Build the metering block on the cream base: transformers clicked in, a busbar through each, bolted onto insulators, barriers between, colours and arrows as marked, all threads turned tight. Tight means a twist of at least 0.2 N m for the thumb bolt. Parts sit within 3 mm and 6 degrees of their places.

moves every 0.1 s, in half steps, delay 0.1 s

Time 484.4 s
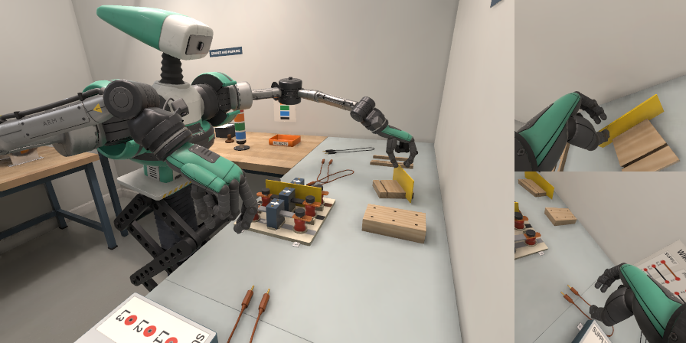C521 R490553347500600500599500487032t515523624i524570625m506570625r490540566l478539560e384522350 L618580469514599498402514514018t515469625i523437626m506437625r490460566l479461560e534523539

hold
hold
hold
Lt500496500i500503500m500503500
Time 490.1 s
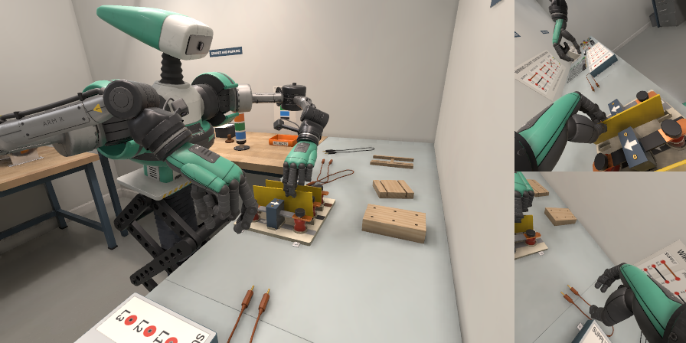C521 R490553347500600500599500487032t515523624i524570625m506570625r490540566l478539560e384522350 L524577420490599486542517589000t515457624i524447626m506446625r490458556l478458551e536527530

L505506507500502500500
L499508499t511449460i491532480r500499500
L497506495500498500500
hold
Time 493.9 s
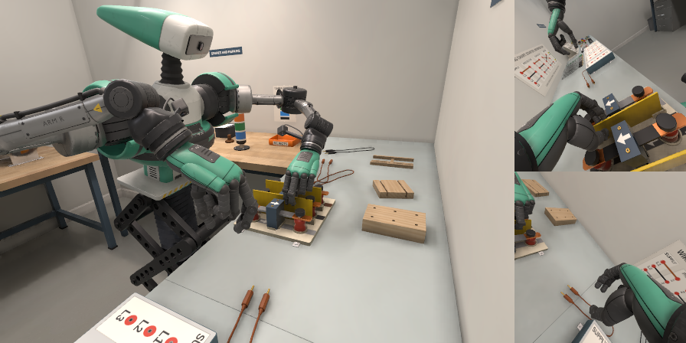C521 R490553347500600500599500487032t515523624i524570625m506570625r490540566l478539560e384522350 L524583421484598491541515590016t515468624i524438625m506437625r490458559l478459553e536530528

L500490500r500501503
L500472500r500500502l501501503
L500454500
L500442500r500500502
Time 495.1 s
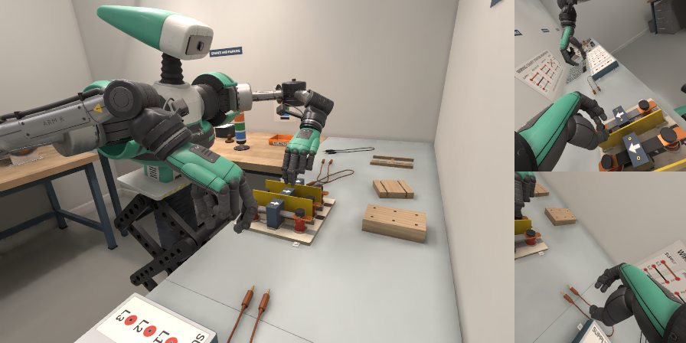C521 R490553347500600500599500487032t515523624i524570625m506570625r490540566l478539560e384522350 L524568421484598491541515590015t515468625i523438625m506439625r490460566l479461560e537524529

L508470572t500516500i500484500m500484500
L509464589t500513500i500487500m500487500
L510460603e464486588
L510458606
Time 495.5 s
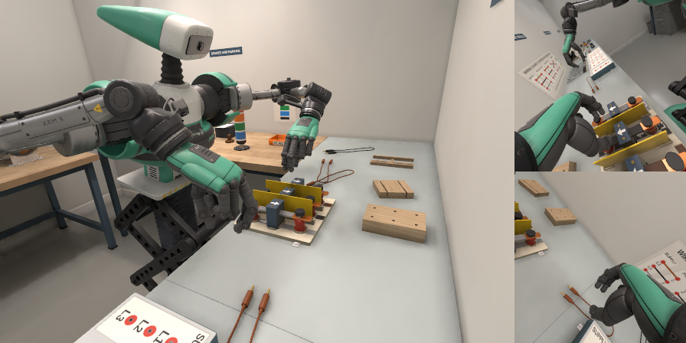C521 R490553347500600500599500487032t515523624i524570625m506570625r490540566l478539560e384522350 L526561436485598490541516590046t515483625i524422625m506422625r490460566l479461560e533523541

L508458602
L508462593t500501500
L507470573
L504478552
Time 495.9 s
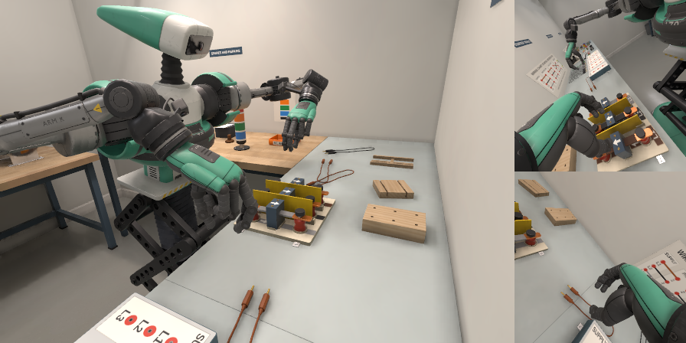C521 R490553347500600500599500487032t515523624i524570625m506570625r490540566l478539560e384522350 L528553456485598490541516590050t515485625i524421625m506421625r490460566l479461560e524521558

L503488527
hold
R500500500 L501500501503500500500
L500500500
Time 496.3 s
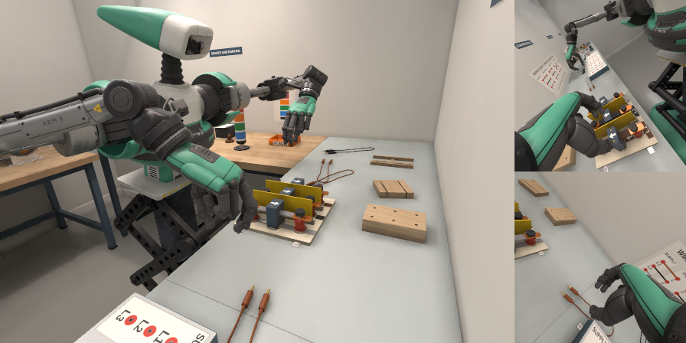C521 R490553347500600500599500487032t515523624i524570625m506570625r490540566l478539560e384522350 L528551461484598490541516590050t515486625i524421625m506421625r490460566l479461560e520521563

hold
hold
hold
hold
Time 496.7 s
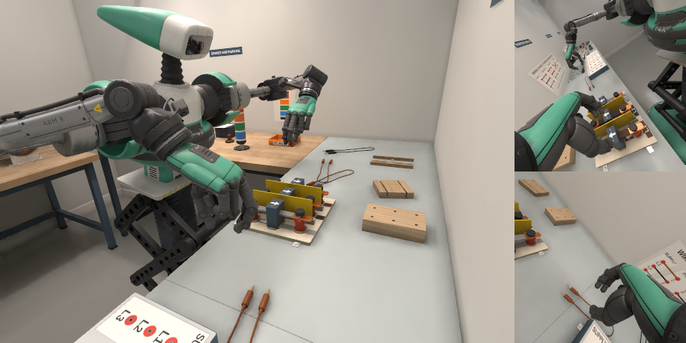C521 R490553347500600500599500487032t515523624i524570625m506570625r490540566l478539560e384522350 L528551461485598491541515590050t515486625i524421625m506421625r490460566l479461560e520521563

hold
hold
hold
hold
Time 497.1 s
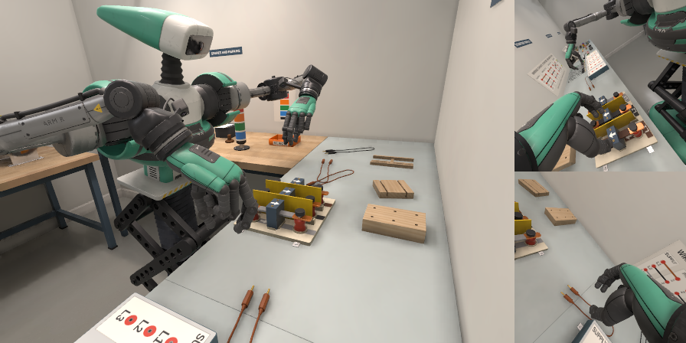C521 R490553347500600500599500487032t515523624i524570625m506570625r490540566l478539560e384522350 L528551461485598491541515590050t515486625i524421625m506421625r490460566l479461560e520521563

done
